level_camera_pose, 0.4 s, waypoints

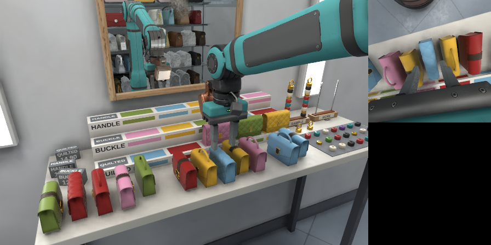R 104 332 616, 0 100 0, -93 0 -36, 45. Base. Camera 436, -1 40 92, 100 1 0
R526583404500600500407500464045 B500500500

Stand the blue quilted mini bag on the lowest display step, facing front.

R526595404500600500407500464045
